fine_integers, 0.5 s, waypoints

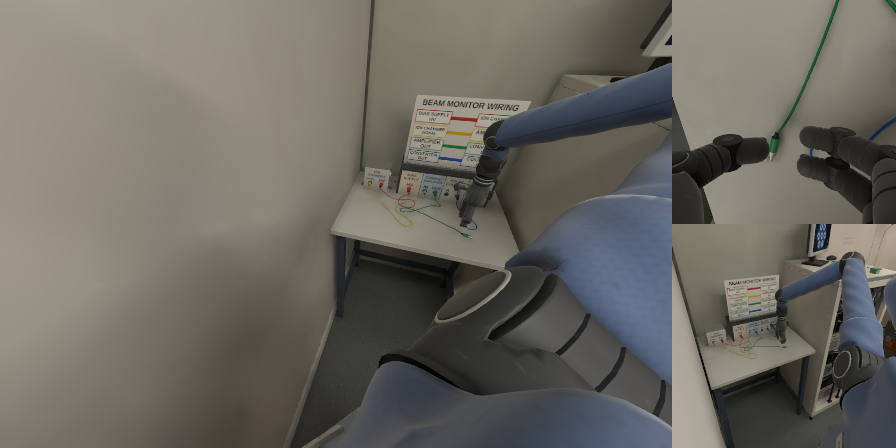R 352 -925 68, 0 0 -100, 36 -93 0, 27, tips 0 -25 159, 15 24 160, -15 24 160. Base. Head -39 40. Camera 118 -63 663, 60 -47 -65, -62 -78 0
35151,-92512,6792,30832,5808,43,2660,0,-2538,15856,1517,2367,16043,-1517,2377,16016,0,0,0,-6722,6998

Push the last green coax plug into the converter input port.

33811,-91947,4216,31270,3406,-40,2641,0,-2551,15854,1517,2376,16035,-1517,2364,16008,-4,1,-2,-6716,6999
